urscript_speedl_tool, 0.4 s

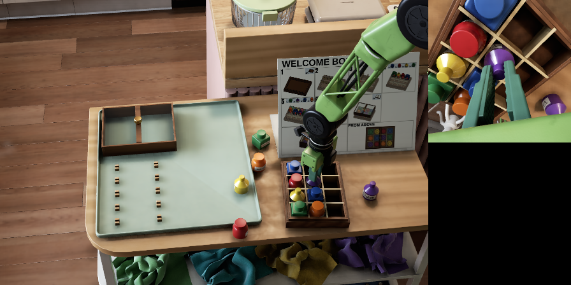R 285 1381 1182, 0 100 0, 61 0 79, 14. Base. Camera 1436, 0 72 69, 100 0 0

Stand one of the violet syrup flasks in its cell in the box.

speedl(in_tool([-0.002, -0.001, 0.013, 0.00, 0.00, 0.00]), a=5)
rq_move(183)
set_base([0.000, 0.000, 0.000])
